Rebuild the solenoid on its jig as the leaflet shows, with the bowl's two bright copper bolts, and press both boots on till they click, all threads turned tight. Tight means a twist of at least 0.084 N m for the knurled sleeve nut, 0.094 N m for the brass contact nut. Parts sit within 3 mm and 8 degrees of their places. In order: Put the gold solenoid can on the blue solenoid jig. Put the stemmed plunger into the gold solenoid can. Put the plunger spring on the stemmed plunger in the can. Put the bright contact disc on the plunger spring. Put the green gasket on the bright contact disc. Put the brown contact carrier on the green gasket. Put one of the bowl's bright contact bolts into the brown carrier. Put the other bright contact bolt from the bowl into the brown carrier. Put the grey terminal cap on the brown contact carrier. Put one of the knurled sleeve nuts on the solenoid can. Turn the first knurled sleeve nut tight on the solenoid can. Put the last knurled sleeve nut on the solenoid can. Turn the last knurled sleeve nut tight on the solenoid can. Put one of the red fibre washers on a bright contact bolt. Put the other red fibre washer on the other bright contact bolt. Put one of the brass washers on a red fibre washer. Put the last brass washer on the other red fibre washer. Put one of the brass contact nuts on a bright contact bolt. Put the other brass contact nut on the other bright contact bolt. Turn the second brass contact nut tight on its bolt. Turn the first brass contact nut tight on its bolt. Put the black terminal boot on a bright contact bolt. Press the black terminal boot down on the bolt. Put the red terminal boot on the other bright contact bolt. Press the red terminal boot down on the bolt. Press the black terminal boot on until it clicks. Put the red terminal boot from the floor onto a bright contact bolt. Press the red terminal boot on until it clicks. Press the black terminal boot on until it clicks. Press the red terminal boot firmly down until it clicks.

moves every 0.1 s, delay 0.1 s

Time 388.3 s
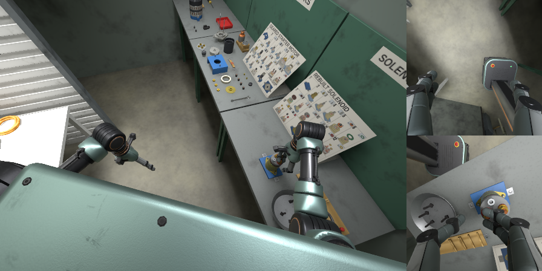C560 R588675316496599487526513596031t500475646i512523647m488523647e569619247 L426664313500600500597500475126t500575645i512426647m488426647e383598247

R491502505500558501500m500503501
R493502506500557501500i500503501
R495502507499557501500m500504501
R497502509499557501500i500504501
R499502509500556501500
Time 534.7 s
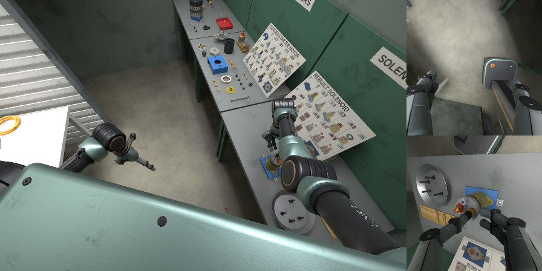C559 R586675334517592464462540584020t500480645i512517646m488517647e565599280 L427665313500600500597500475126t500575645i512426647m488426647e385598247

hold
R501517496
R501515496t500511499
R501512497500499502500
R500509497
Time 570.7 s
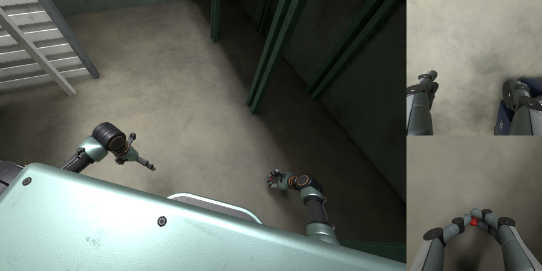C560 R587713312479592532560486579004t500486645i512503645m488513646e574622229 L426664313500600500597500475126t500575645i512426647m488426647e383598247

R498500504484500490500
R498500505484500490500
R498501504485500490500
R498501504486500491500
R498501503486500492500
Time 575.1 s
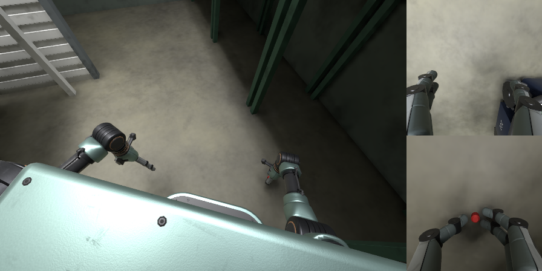C560 R586715313502600501559498580022t500480645i512521647m488518647e566620244 L426664313500600500597500475126t500575645i512426647m488426647e383598247

hold
L500499500
Rt500503501i500495500m500496500
Rt500504501i500494500m500495500
Rt500504500i500494500m500495500
Rt500506500i500494500m500495500
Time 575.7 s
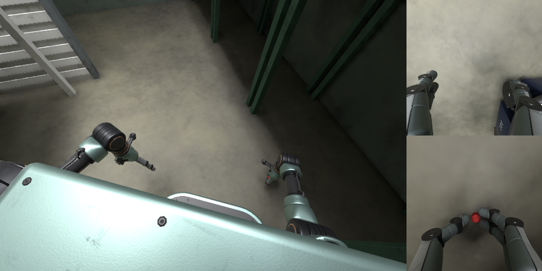C560 R586715313502600502560497580013t500483646i512514647m488514647e566620243 L426664313500600500597500475126t500575645i512426647m488426647e383598247

Rt500506500i500494500m500495500
Rt500505500i500494500m500495500
Rt500502499i500498499m500499499
Rt500505497i500496497m500497498
Rt500506497i500495497m500496498
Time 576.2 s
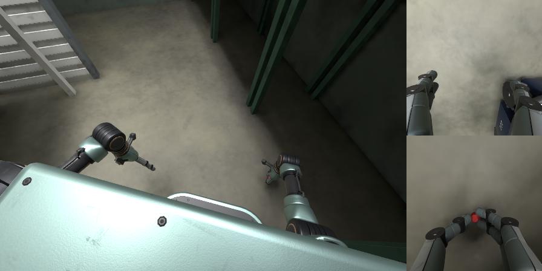C560 R586715313502600502560497580007t500487646i512510647m488511647e566620244 L426664313500600500597500475126t500575645i512426647m488426647e383598247

Rt500507497
Rt500506498
hold
Rm500495498
R500498500
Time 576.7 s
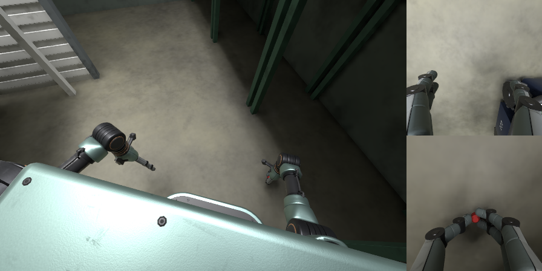C560 R586715313502600502560497580006t500487645i512510647m488511647e566620244 L426664313500600500597500475126t500575645i512426647m488426647e383598247

R500493500
R500488500
R500482499
R500478499501500500500
R499475498502500500500
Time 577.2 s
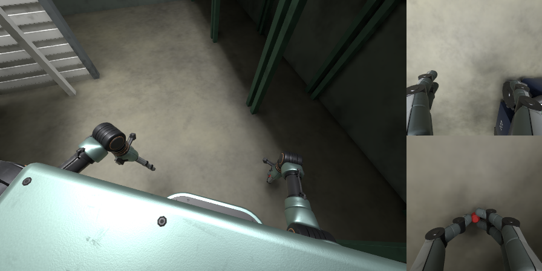C560 R586708312502600503560497580006t500487645i512510647m488511646e565621239 L426664313500600500597500475126t500575645i512426647m488426647e383598247

R498473497502500500500
R497464493504500499500
R495456490506500498500
R493451487507500498500
R492449486507500498500
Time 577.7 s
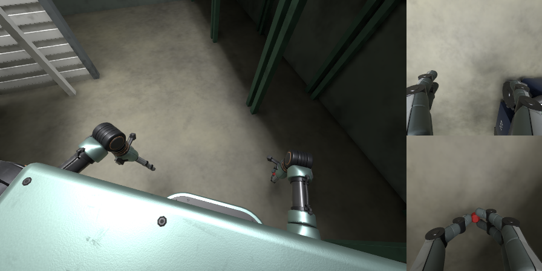C560 R584687308504599512559488580006t500487645i512510647m488511646e562623225 L426664313500600500597500475126t500575645i512426647m488426647e383598247

R492450482507500499500
R491453478507500499500
R490456474507500499500
R490460474506500499500
R491465476505499499500
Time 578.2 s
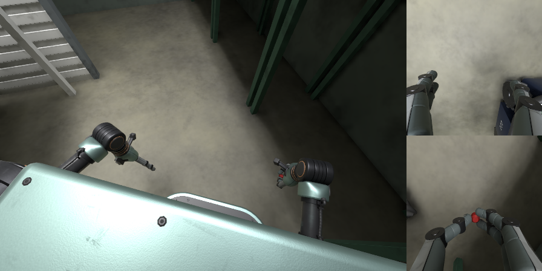C559 R579662297507597525559476577006t500487645i512510647m488511646e558622207 L426664313500600500597500475126t500575645i512426647m488426647e383598247

R493473481504500500500
R496482488502500500500
R497489493501500500500
hold
R500499499
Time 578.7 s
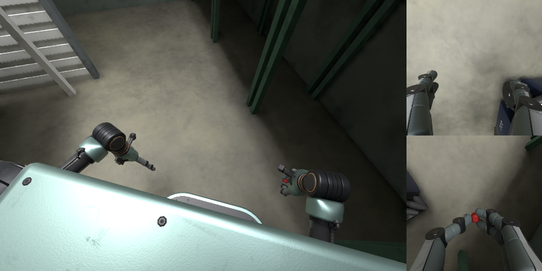C559 R576653291507595529558472576006t500487645i512510647m488511646e557620200 L426664313500600500597500475126t500575645i512426647m488426647e383598247

hold
hold
R500499500
R500497500 L500497500
R500495500e500495499 L500494500e500495500
R500492500e500490498 L500491500e501492499
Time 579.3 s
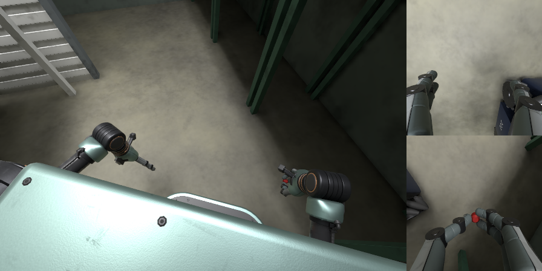C560 R577652291507596529559473576006t500487645i512510647m488511646e557620200 L426664313500600500597500475126t500575645i512426647m488426647e383597247

R500488499e500487499 L500488500e501489499
R500485499e500485499 L500485500e500485500
R500482500e500482499 L500482500e500482500
R500479500e500480500 L500478499e499479500
R500476500e500479500 L500475499e498476501
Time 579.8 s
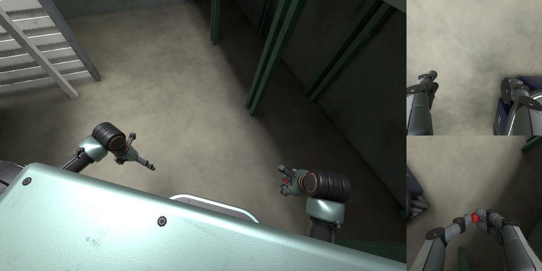C560 R576652290507596529559473576006t500487645i512510647m488511646e557619200 L426664313500600500597500475126t500575645i512426647m488426647e383596247

R500474500e501479501 L500474500e496475503
R500476500e501480501 L500476500e497477502
R500476500e501480500 L500476500e498478501
R500479500e500480499 L500479499e500480500
R501480500e500479499 L500479500e501480500
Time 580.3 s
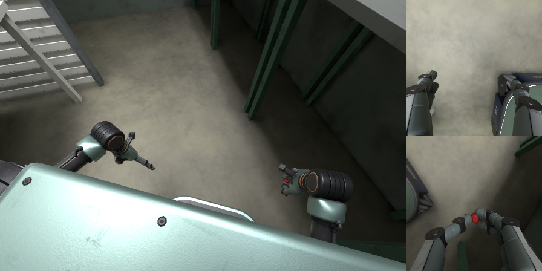C559 R576651291507595529559473576006t500487645i512510647m488511646e557619200 L426662313500600500597500475126t500575645i512426647m488426647e381595248

R500480500e500479499 L500479500e501480499
R500478499e500479499 L500478500e501479500
R500479499e500480499 L500479499e500480500
R500479500e500480499 L500479499e500480500
R500479500e500480500 L500479500e500480500
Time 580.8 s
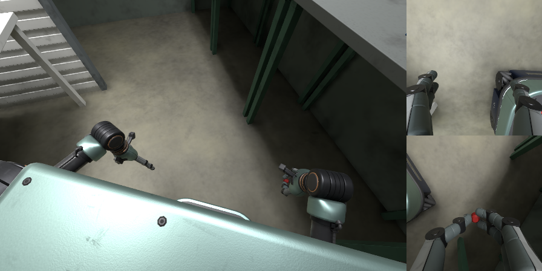C559 R576651290507596529559473576006t500487645i512510647m488511646e557619200 L426663313500600500597500475126t500575645i512426647m488426647e381595248

R500479500e500480499 L500479500e501480500
R500479500e500479499 L500478500e500479500
R500479500e500478499 L501478499e501479499
R501478499e500479499 L501478499e500479500
R500479499e500480499 L500479500e500480500
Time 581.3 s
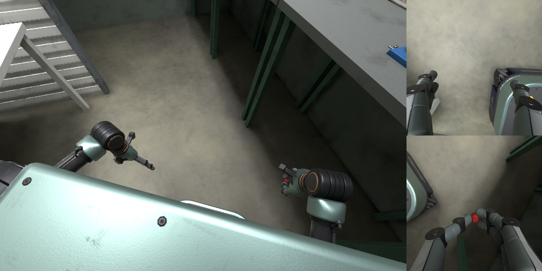C559 R576651291507595529559473576006t500487645i512510647m488511646e557619200 L426663313500600500597500475126t500575645i512426647m488426647e382595248

R500479500e500479499 L500479500e500480500
R500479500e500480500 L500479500e500479500
R501479500e500479499 L500478499e500479500
R501479500e500479499 L500478499e500479500
R500478499e500479499 L500478500e499479500
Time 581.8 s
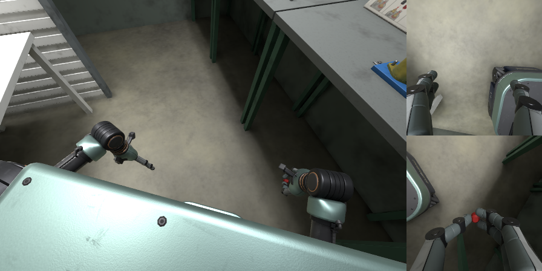C559 R577651291507595529559473576006t500487645i512510647m488511646e557619200 L426663313500600500597500475126t500575645i512426647m488426647e382595248

R500478499e500479499 L500479500e500480500
R500479499e500479499 L500479500e500480500
R500479500e500479500 L501478499e500479500
R500479500e500479500 L501478499e500479500
R500478500i500496499e500479499 L500478500e500479500
